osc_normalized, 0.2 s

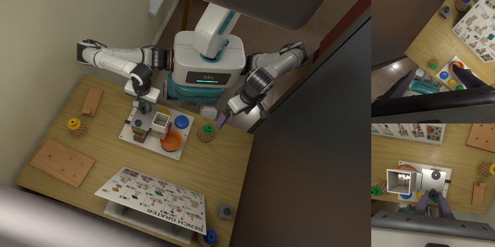R 305 -293 222, 0 0 -100, -34 -94 0, 29. L 400 60 359, 0 0 -100, 50 -87 0, 128. Base. Camera 790 -242 1171, -40 13 -91, 2 99 13

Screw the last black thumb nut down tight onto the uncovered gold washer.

[0.005, 0.002, -0.025, -0.006, 0.004, -0.007, 0.73, 0.000, 0.000, 0.000, 0.000, 0.000, 0.000, -1.00, 0.000, 0.000, 0.000]
